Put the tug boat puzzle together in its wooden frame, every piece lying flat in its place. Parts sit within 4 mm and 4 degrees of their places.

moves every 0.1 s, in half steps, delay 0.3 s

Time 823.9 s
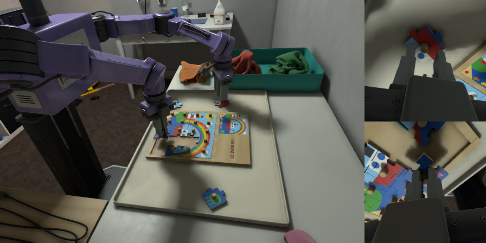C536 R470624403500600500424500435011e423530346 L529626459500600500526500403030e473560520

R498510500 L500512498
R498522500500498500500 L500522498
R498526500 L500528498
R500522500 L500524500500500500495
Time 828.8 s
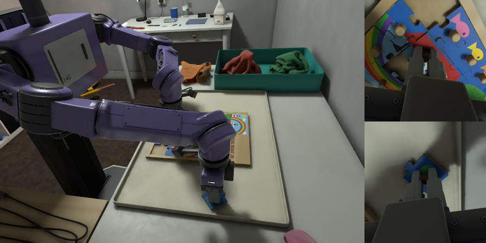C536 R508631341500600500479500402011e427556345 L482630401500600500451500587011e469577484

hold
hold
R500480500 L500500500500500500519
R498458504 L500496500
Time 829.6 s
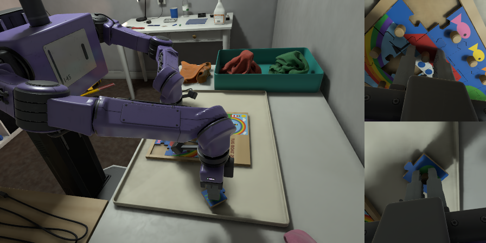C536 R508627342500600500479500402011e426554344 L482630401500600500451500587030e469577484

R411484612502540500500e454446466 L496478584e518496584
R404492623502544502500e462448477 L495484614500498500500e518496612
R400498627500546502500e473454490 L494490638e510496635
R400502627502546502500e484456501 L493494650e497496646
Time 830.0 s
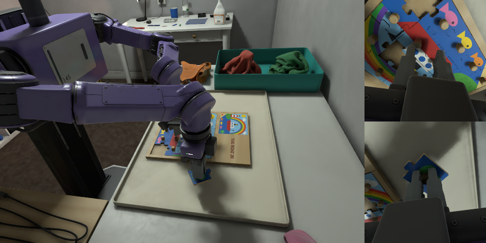C536 R496619357501600500460500408011e417542335 L482623408500600500451500587030e472574492

R405508617502544502500e493462508 L490500654e483498649
R414510604502540502500e501466514 L490506654e467496648
R434512579500530502500e507476517 L491512646e455496637
R454512557500520502500 L492518632e449492622
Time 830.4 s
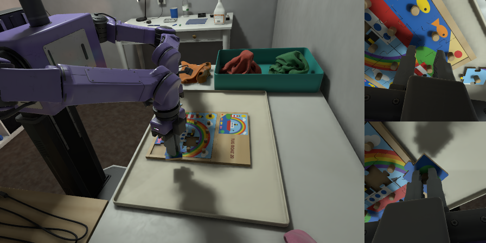C536 R478619379501600500436500423011e413534334 L480621434501600499450501587030e471574518

R476518530502512500500 L494522600502498502500e453498591
R491524511 L495522568
R498520502 L497516534
R500512498 L499508514
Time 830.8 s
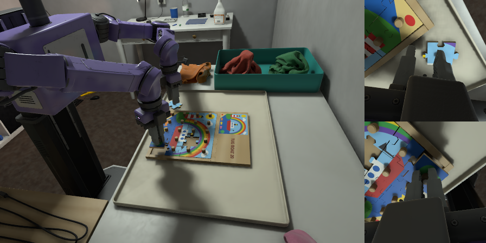C536 R468621391500600500425500434011e415531337 L478624458501600499450501586030e462573541

hold
R500500500
hold
hold
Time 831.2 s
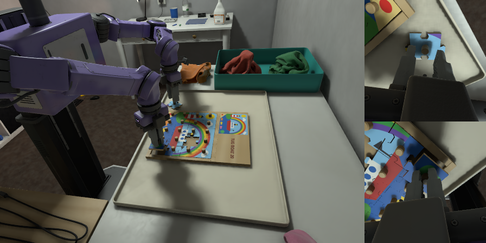C536 R467624391500600501424500435011e415532337 L478626463500600500449500586030e460573545

hold
R500512500 L500512500
R500522498500498500500 L500524500
R500526498 L500528500
R500520498 L500524498500500500495
R500516500 L498514498
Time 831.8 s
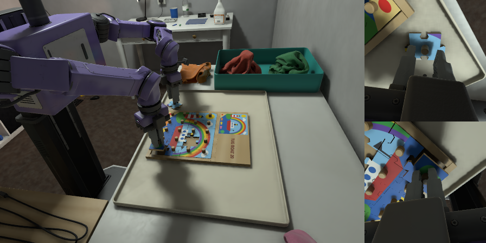C536 R467626391500600500424500435011e416533337 L478628463500600500449500586030e459574545

R498514500 L498508500500500500478
R500512500
R500508500 L500504502
hold
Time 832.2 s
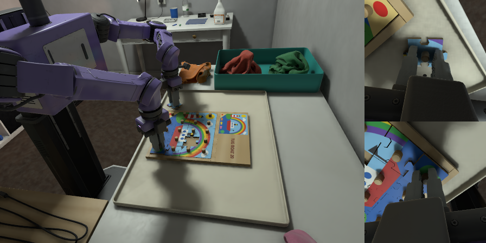C536 R468629391500600501425500434011e417534337 L478631463500600500449500586012e459575544

R500502500
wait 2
R500502500500500500519 L500482500
R500496500 L500458498500498500500e506486498
R500480500 L505444484500484500500e515482487
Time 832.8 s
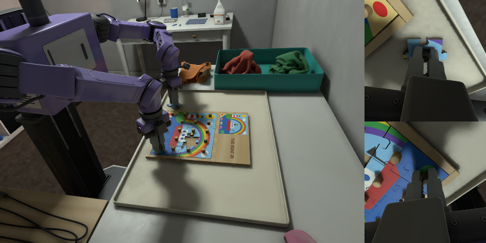C536 R468630391500600500425500434011e417534337 L478631463500600500449500586011e459575544

R500462500e488486495 L509448465500466500500
R498460494500494500500e485488491 L515460439500440500500
R499470488500488500500 L518472419500420500500
R500472478500480500500 L523482403500404500500
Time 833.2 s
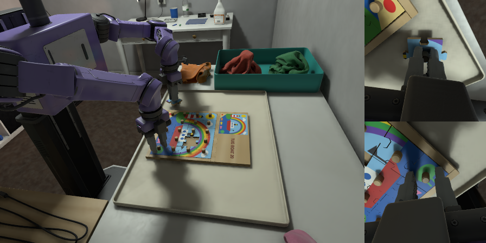C536 R468627391500600500425500434030e416533337 L479623460500600500441500581011e462573542

R498470470500472500500 L526488394500396500500e542478399
R497464464500466500500 L526492390500392500500e534482394
R497462462500464500500 L525496388500390500500e526482392
R497464462500462502500 L527498388498390498500e520472391
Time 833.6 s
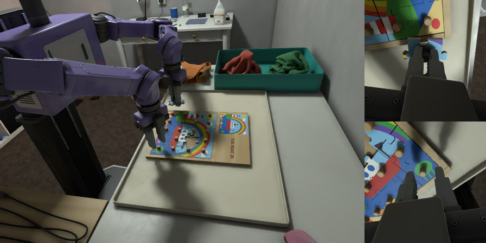C536 R467621387500600500433500426030e412532334 L483619444500600500407500537011e470568526

R499466462500462502500 L526502390498390498500e510476392
R497470462500462500500 L528504390498390498500e503476388
R499470462498462500500 L526508392498390498500e492482389
R497476462498462500500e471510480 L524510398498396498500e486486391
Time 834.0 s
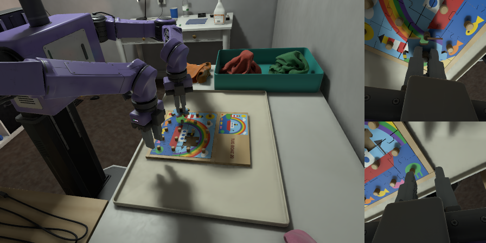C536 R467615381500600501449500414030e408532330 L487618426499600501403500477011e474565511

R497476460500462500500 L523508407498408498500e480490400
R497484464500466500500 L517508429498430498500
R498486468500470500500 L512508451498452500500
R500494476498476500500 L506516474498474500500
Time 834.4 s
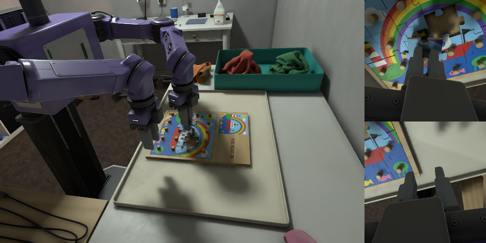C536 R467610373500600500475500403030e401533325 L493620405500600501444501417011e473561486

R499496484500484500500 L503524492
R499500492500492500500 L502520500
hold
R500500500 L500502500
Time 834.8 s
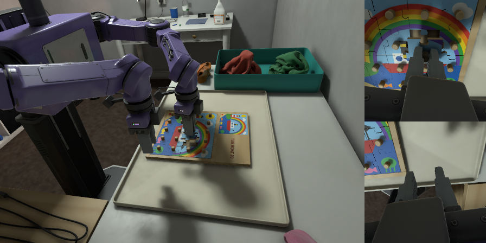C536 R466608368500600500490500400030e398534324 L495622398500600500463500407011e471560478

hold
hold
hold
L500512500
L498522502500498500500
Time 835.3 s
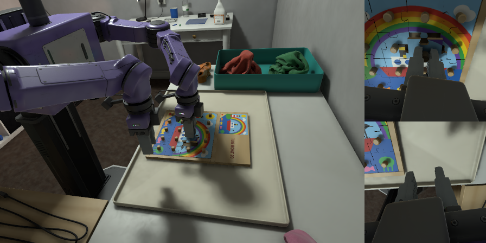C536 R466608368500600500492500400030e398534323 L495624398500600500463500407011e470561478

L498526502
L500522502
L502516500
L500514500e498514500
L500510500
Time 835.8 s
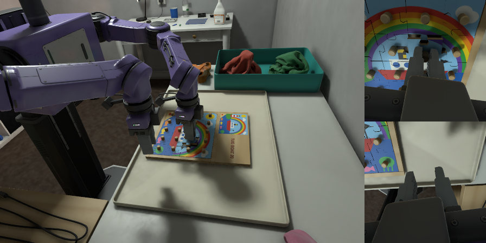C536 R466608368500600500492500400030e398534323 L494627398500600500464500407011e470563478

L500508500
hold
hold
hold
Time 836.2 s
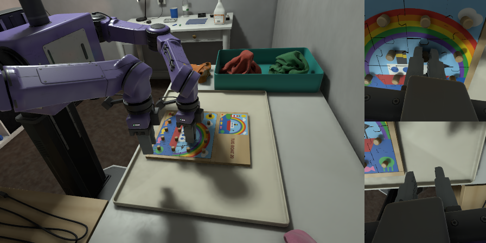C536 R466608368500600500492500400030e398534323 L495630398500600500464500407011e470565478

R502494502500490500500 L500502500500500500519
R506486504500480500503 L500498500
R509476509500468500500 L500480500
R511468513500458500504e512498507 L500460504500502500500
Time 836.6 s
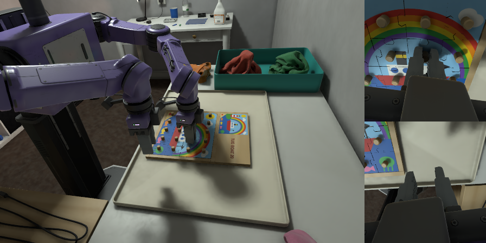C536 R466608368500600500494500400030e398534323 L495630398500600500464500407019e470565478

R511464517500450500500e512498507 L500448520500514500500
R513462517500446500508e515498509 L501442540500530500505
R515464517498444500500e517498509 L505428569500552500500
R517466517498442500510 L507412593500568500510e525468596
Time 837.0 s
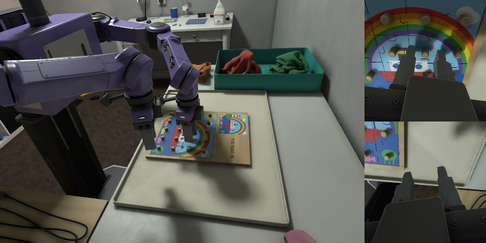C536 R468603369500600500514500401037e399534324 L495626399500600500464500407030e470563478

R515470517500442500500 L507404613500582500500e521470614
R515472517500442500513 L507402623502590500516e511478615
R515476517500444500500 L506410627502596502500e501480614
R515478515500444500512 L506420627502596502517e494486610
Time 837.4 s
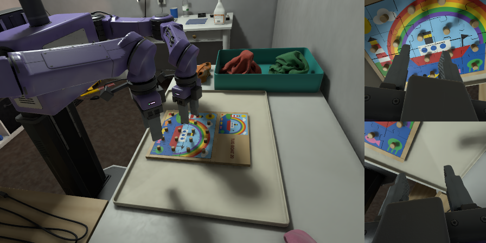C536 R471597372500600500548500413055e401534325 L495612412500600499435500424045e474558491

R513484515500448500500 L507438619502590502500e488496599
R513488513500452500505 L506454607502580500507
R509494511500464500500 L506472581502560500500
R508496507500476500500 L504486556502542500500
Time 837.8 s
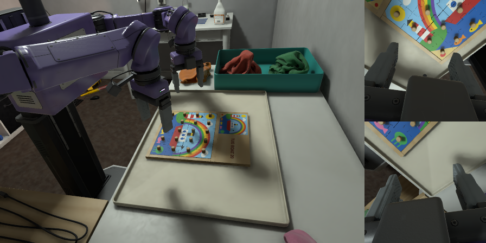C536 R474592376500600500579500439080e405534328 L496595437500600499402500480078e474554517

R504498502500488500500 L502496530502522500500
L499500512502510502500
hold
hold
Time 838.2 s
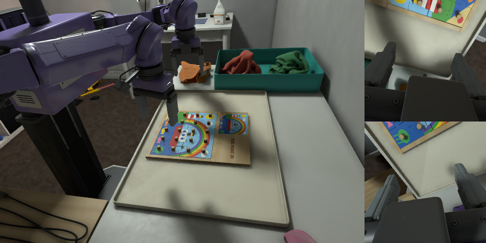C536 R475591377500600500589500454085e407534329 L497591449501600499401501511085e471555527

hold
hold
hold
hold
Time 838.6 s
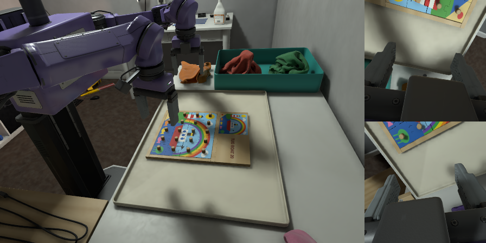C536 R475591377500600500589500455085e407534329 L497591449500600500401500512085e471555527

hold
hold
hold
hold
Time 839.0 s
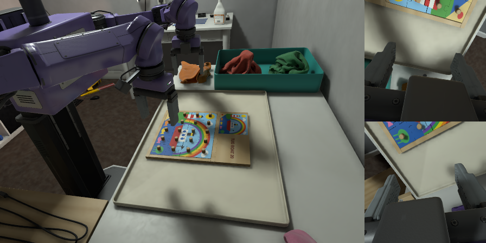C536 R475591377500600500589500455085e407534329 L497591449500600500401500512085e471555527

hold
hold
hold
hold
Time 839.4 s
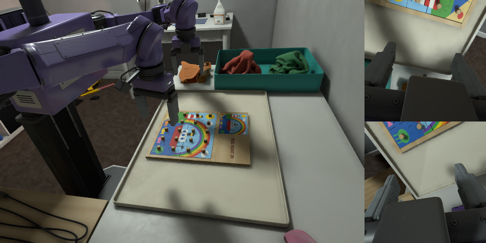C536 R475591377500600500589500455085e407534329 L497591449500600500401500512085e471555527

done
